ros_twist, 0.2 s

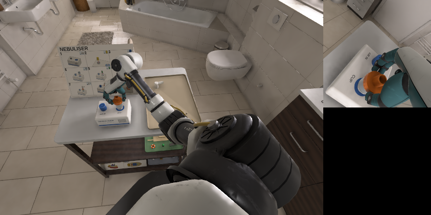R 530 -258 146, 0 0 -100, 57 82 0, 41, tips 15 18 125, 24 73 126, 7 75 126, -10 41 66, -21 39 60. Base. Head -47 52. Camera 44 -59 700, 42 -45 -79, -73 -68 0

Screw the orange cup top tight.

twist: {linear: {x: 0.002, y: -0.002, z: -0.002}, angular: {x: -0.02, y: -0.04, z: -1.41}}
gripper: {position: 0.024}
thumb: {thumb_x: 0.005, thumb_y: 0.058, thumb_z: -0.015}
index: {index_x: 0.000, index_y: -0.028, index_z: -0.005}
middle: {middle_x: -0.001, middle_y: -0.029, middle_z: -0.010}
ring: {ring_x: 0.000, ring_y: 0.000, ring_z: -0.012}
little: {little_x: 0.000, little_y: 0.000, little_z: -0.010}
cmd_vel: {linear: {x: 0.000, y: 0.000}, angular: {z: 0.00}}
head: {pan: 0.00, tilt: 0.00}
